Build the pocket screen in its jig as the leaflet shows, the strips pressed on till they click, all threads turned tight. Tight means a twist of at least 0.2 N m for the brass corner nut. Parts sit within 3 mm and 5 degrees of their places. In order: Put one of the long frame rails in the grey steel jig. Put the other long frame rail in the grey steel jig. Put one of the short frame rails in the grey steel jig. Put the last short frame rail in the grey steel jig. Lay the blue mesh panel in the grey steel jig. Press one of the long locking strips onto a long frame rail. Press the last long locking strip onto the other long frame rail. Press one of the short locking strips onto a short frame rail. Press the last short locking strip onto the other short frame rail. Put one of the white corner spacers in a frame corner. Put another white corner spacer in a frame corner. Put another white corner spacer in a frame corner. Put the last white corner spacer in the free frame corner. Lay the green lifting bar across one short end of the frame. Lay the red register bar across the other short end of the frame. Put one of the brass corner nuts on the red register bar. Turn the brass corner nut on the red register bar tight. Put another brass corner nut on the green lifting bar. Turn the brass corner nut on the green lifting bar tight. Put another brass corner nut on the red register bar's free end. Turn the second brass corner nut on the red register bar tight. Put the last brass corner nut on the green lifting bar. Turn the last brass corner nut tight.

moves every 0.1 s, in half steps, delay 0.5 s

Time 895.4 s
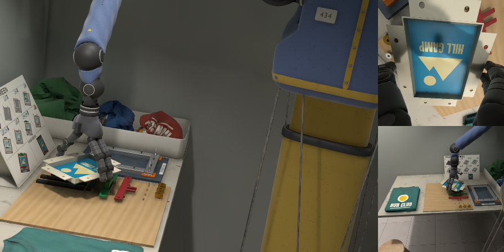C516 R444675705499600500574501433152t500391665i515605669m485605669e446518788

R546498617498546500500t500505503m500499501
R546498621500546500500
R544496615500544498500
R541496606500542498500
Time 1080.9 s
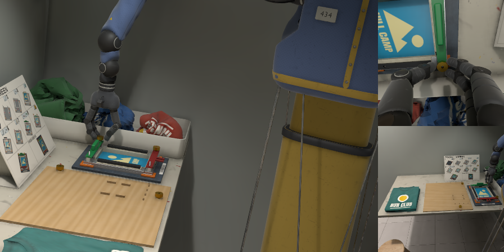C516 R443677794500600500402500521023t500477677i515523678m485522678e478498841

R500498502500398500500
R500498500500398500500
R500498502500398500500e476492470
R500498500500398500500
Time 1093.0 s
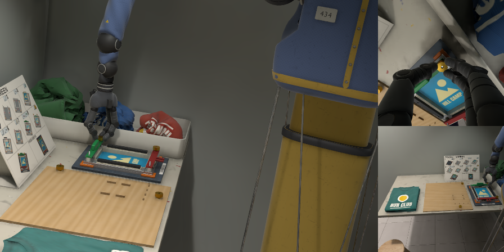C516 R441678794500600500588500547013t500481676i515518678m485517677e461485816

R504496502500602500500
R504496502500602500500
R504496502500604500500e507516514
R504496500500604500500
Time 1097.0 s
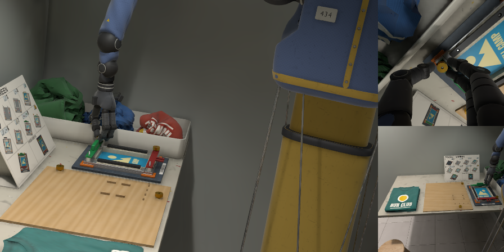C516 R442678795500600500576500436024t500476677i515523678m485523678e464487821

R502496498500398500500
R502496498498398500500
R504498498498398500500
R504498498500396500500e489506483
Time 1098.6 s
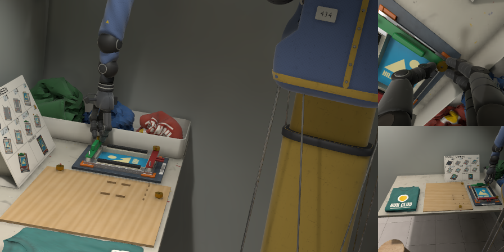C516 R443678794500600500437500578018t500479677i515520679m485519678e457483808

R500496500500544500500e503508508
R500496500500580502500m500495498
R500496500500600502500t500509497
R500496500500604500500t500510496i500492497m500494498e505512514
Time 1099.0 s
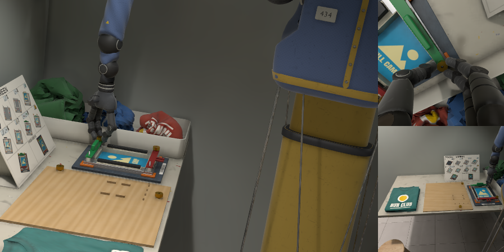C516 R443678794500600500425500566016t500479677i515519679m485517679e457483807

R498496500500602500500t500512496i500491497m500493498
R498496500500604500500i500490497
R500496500500604500500
R500496502500602500500m500492497e505512514
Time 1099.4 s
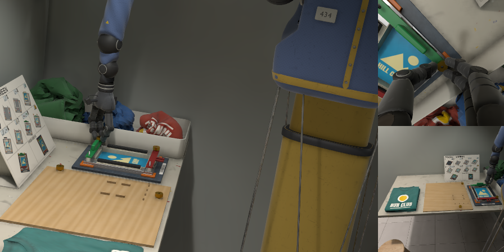C516 R443678793500600500455500589014t500481676i515518678m485516678e458483809

R500496502500602502500
R500496504502604500500
R500496504502604500500e505510512
R500496504500602500500
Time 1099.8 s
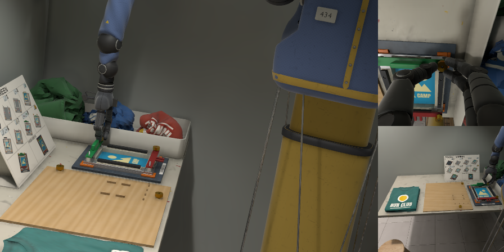C516 R442678793500600500528500596013t500481677i515518678m485516678e459484812

R502496504500602500500
R502496504500602500500e507512516
R502496504502604500500
R504494504502604500500
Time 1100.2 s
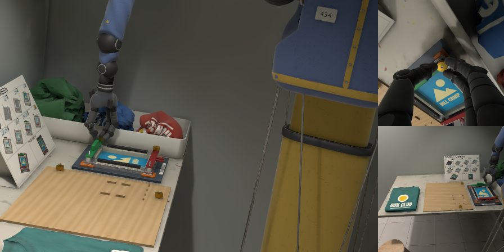C516 R442678794500600500585500552013t500481677i515518678m485516678e461485816

R504494504500602500500e507510514
R504496504500602500500
R506496502500602500500e507516516
R506496502500602500500
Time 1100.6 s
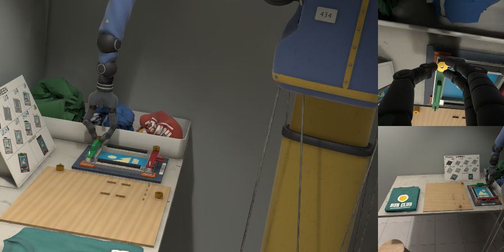C516 R441678794500600500598500481013t500481677i515518678m485516678e463486819

R504494502500604500500e509516517
R504494502500604500500
R504494500500602500500e511520519
R504496498500602500500
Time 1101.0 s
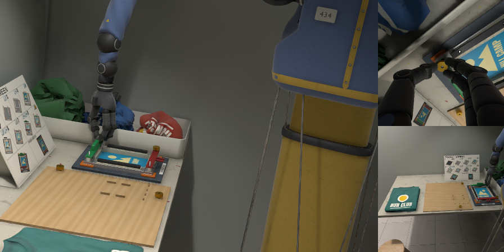C516 R441678795500600500560500420013t500481677i515518678m485516678e465487823

R504496498500602500500e511520519
R504494498500602500500
R504494498500602500500e516522523
R504494496500602500500
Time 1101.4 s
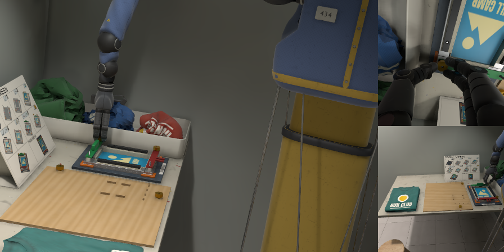C516 R442678795500600500490500401013t500481677i515518679m485516678e468489828

R502496496500602500500t500507497i500494497m500496498
R502494496500604500500t500501500i500499500m500499500e513526519
R502494498500598500500t500499500i500501500m500501500
R502494498500566500500t500498500i500503500m500503500
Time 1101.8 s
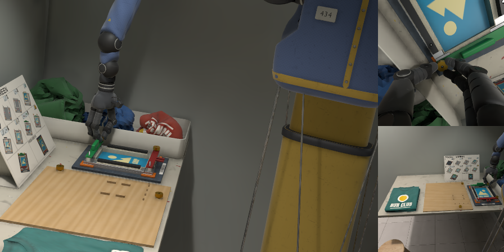C516 R443678795500600500425500433013t500481677i515518679m485516678e472492833

Rt500497500i500504500m500504500
Rt500496500i500504500m500504500
R502498500500500500500m500503500
Rm500502500
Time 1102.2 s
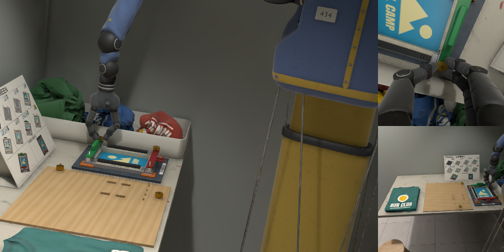C516 R443678794500600500400500501015t500480677i515519679m485516678e476496839

R502498498500496500500t500500499i500500499
R502498498500462500500m500501500e485502483
R502498500500424500500
R502496502500402500500e474488468
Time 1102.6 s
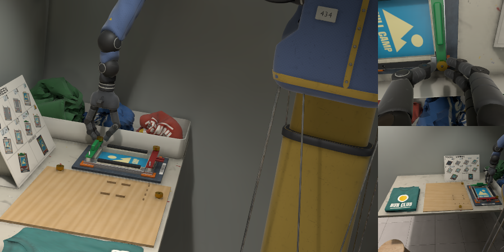C516 R443678794500600500402500521023t500476677i515523679m485521678e477496839

R502498502500398500500
R500498500500398500500e476490470
R500498502500398500500
R500496500500398500500
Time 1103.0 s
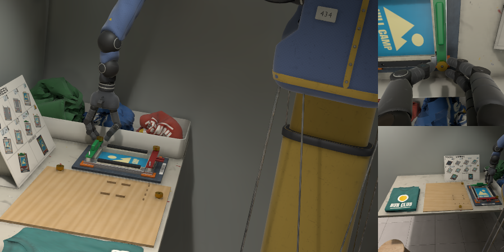C516 R443678794500600500400500503024t500476676i515523678m485522678e475495837

R502498500500398500500e478494471
R500498500500396502500
R500498502500396502500
R500498500500398500500e480500473
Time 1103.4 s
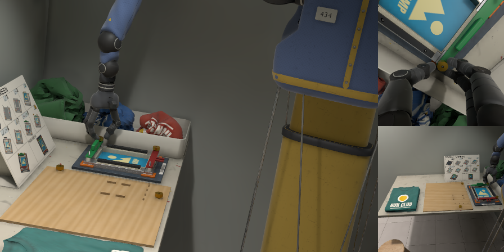C516 R443678795500600500423500436024t500476676i515523678m485522678e471491832

R500498498500398500500
R500496498500398500500
R500496500500398500500
R500498498500398500500e484502477
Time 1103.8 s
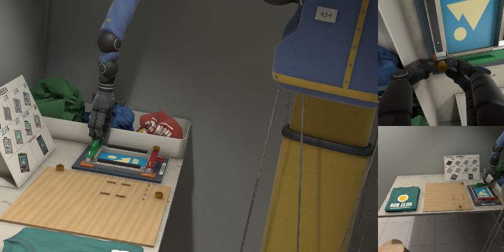C516 R442678795500600500487500401024t500476676i515523678m485522678e467489827

R502498498500398500500
R502498498500398500500
R502496498500398502500
R502498496498398502500e489504485
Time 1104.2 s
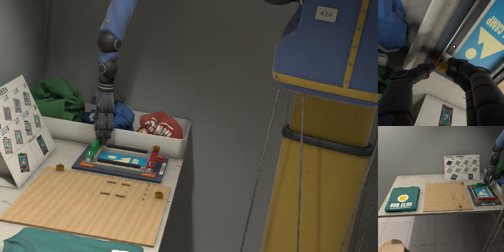C516 R442678795500600500557500418024t500476676i515523678m485523678e464487822

R502498498500398500500
R502498498500396500500
R504498498500396500500
R504496498500398500500e489502481
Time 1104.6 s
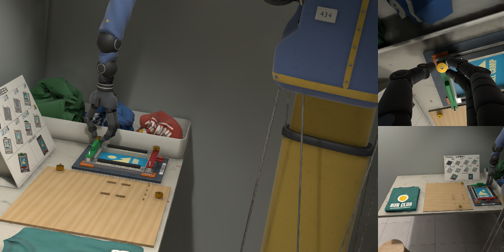C516 R441678794501600500598500478024t500476676i515523678m485523678e462485818

R504496498500398500500
R504498498500398500500e491506487
R504498500500398500500
R504498500498398500500
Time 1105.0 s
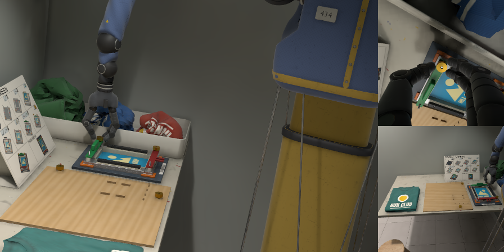C516 R442678794500600500587500550024t500476676i515523678m485523678e460485815

R506498500500396500500
R506498500500398500500t500504500i500495500m500495500e491506487
R504498500500398500500
R504496502500400500500t500504500i500495500m500495500
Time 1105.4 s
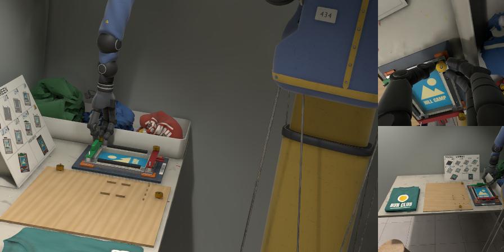C516 R442678793500600500531500595024t500476676i515523678m485523678e459484812

R504498504500428500500t500499500i500495500m500495500
R502496502500466500500i500499500m500495500
Rm500495500
Rt500508498i500495498m500496498
